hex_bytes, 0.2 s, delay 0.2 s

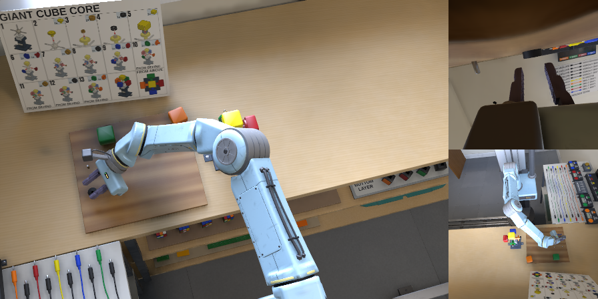R -282 1294 453, -75 50 -43, 50 0 -86, 32. Base. Camera 1336, 6 92 40, 100 -6 0

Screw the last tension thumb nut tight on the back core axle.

85C8118338037E27FAD79800800800
